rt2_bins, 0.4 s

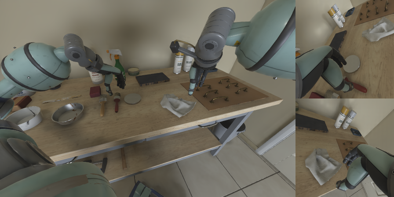R 516 64 171, 0 0 -100, 100 4 0, 55, tips 15 12 124, 21 82 126, 4 82 125, -12 82 122. L 410 374 126, 0 0 -100, -100 7 0, 55, tips 15 -12 124, 21 -82 126, 4 -82 125, -12 -82 122. Camera 121 43 389, 69 39 -61, 49 -87 -1

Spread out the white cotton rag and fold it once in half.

0 154 123 102 128 127 133 163 128 132 128 128 121 128 128 122 128 128 121 128 171 89 102 127 129 91 164 128 124 128 128 135 128 128 134 128 128 135 128
